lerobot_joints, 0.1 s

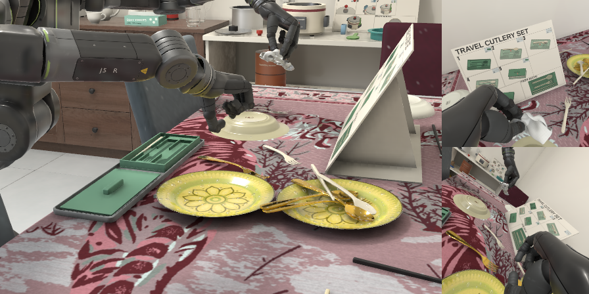R joints 73 80 -78 114 114 -30 -38, 460 -253 888, 21 27 -94, 58 74 34, 9, tips 18 30 106, 18 64 108, 7 44 74, -10 41 66, -22 39 60. L joints 85 48 -71 92 84 -58 35, 578 146 948, -12 -39 -91, -96 27 1, 0, tips 17 -39 125, 25 -51 126, 8 -49 127, -10 -43 57, -22 -42 51. Torso joints 228. Base. Camera 479 -1302 1197, -3 95 -32, 100 3 -1
{"right_j1.pos": 73.4, "right_j2.pos": 80.3, "right_j3.pos": -77.8, "right_j4.pos": 113.9, "right_j5.pos": 114.1, "right_j6.pos": -30.5, "right_j7.pos": -38.2, "right_grip.pos": 9, "right_thumb_x.pos": 17.8, "right_thumb_y.pos": 30.2, "right_thumb_z.pos": 106.3, "right_index_x.pos": 17.9, "right_index_y.pos": 63.8, "right_index_z.pos": 108.2, "right_middle_x.pos": 6.7, "right_middle_y.pos": 43.7, "right_middle_z.pos": 73.9, "right_ring_x.pos": -10.2, "right_ring_y.pos": 40.5, "right_ring_z.pos": 66.3, "right_little_x.pos": -21.6, "right_little_y.pos": 39.1, "right_little_z.pos": 59.6, "left_j1.pos": 85.2, "left_j2.pos": 47.5, "left_j3.pos": -71.1, "left_j4.pos": 92.2, "left_j5.pos": 84.4, "left_j6.pos": -58.3, "left_j7.pos": 35.4, "left_grip.pos": 0, "left_thumb_x.pos": 16.6, "left_thumb_y.pos": -39.1, "left_thumb_z.pos": 125.2, "left_index_x.pos": 24.6, "left_index_y.pos": -51.3, "left_index_z.pos": 125.8, "left_middle_x.pos": 7.7, "left_middle_y.pos": -49.1, "left_middle_z.pos": 126.5, "left_ring_x.pos": -10.1, "left_ring_y.pos": -42.7, "left_ring_z.pos": 56.8, "left_little_x.pos": -21.9, "left_little_y.pos": -41.7, "left_little_z.pos": 51.1, "t1.pos": 227.5, "forward.pos": 0.0, "left.pos": 0.0, "turn_left.pos": 0.0}

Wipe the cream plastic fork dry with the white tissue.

{"right_j1.pos": 73.4, "right_j2.pos": 80.3, "right_j3.pos": -77.8, "right_j4.pos": 113.9, "right_j5.pos": 114.1, "right_j6.pos": -30.5, "right_j7.pos": -38.2, "right_grip.pos": 9, "right_thumb_x.pos": 18.1, "right_thumb_y.pos": 30.1, "right_thumb_z.pos": 105.5, "right_index_x.pos": 17.9, "right_index_y.pos": 63.8, "right_index_z.pos": 108.1, "right_middle_x.pos": 6.7, "right_middle_y.pos": 43.7, "right_middle_z.pos": 73.4, "right_ring_x.pos": -10.3, "right_ring_y.pos": 40.5, "right_ring_z.pos": 66.5, "right_little_x.pos": -21.4, "right_little_y.pos": 39.2, "right_little_z.pos": 59.6, "left_j1.pos": 85.9, "left_j2.pos": 43.5, "left_j3.pos": -75.8, "left_j4.pos": 98.6, "left_j5.pos": 68.1, "left_j6.pos": -60.8, "left_j7.pos": 56.8, "left_grip.pos": 0, "left_thumb_x.pos": 15.6, "left_thumb_y.pos": -52.1, "left_thumb_z.pos": 121.2, "left_index_x.pos": 22.1, "left_index_y.pos": -43.9, "left_index_z.pos": 123.0, "left_middle_x.pos": 6.1, "left_middle_y.pos": -42.2, "left_middle_z.pos": 122.8, "left_ring_x.pos": -10.2, "left_ring_y.pos": -42.7, "left_ring_z.pos": 57.0, "left_little_x.pos": -21.3, "left_little_y.pos": -41.0, "left_little_z.pos": 51.2, "t1.pos": 227.5, "forward.pos": 0.0, "left.pos": -0.1, "turn_left.pos": 0.0}
